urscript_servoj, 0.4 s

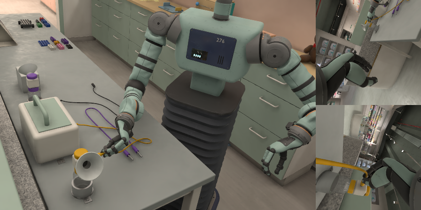R joints 23 11 -19 95 -6 -34 -21, 608 -131 125, 85 -35 -39, 48 82 31, 0, tips 12 33 103, 17 44 105, 4 39 99. L joints 2 54 8 121 86 -74 -8, 432 340 150, 33 8 -94, -67 72 -17, 26, tips 13 -20 104, 18 -58 105, 3 -59 105. Torso joints 316. Base. Camera 1175 250 708, -80 -32 -51, -43 90 11
servoj([0.3994, 0.1937, -0.3356, 1.6552, -0.1053, -0.5984, -0.3655]) # right
rq_move(255) # right
set_thumb([0.012, 0.033, 0.103]) # right
set_index([0.017, 0.044, 0.105]) # right
set_middle([0.004, 0.039, 0.099]) # right
servoj([0.0433, 0.9367, 0.1321, 2.1113, 1.4990, -1.2954, -0.1376]) # left
rq_move(174) # left
set_thumb([0.013, -0.020, 0.104]) # left
set_index([0.018, -0.058, 0.105]) # left
set_middle([0.003, -0.059, 0.105]) # left
set_torso([0.316])
set_base([0.000, 0.000, 0.0000])

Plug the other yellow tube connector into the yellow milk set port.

servoj([0.4212, 0.2048, -0.3283, 1.6144, -0.1076, -0.5651, -0.3656]) # right
set_thumb([0.014, 0.035, 0.105]) # right
set_index([0.017, 0.046, 0.106]) # right
set_middle([0.004, 0.039, 0.098]) # right
servoj([0.0483, 0.9363, 0.1275, 2.1079, 1.4974, -1.2967, -0.1359]) # left
rq_move(173) # left
set_thumb([0.012, -0.020, 0.104]) # left
set_index([0.017, -0.058, 0.105]) # left
set_middle([0.004, -0.059, 0.105]) # left
set_base([0.000, 0.000, -0.0003])
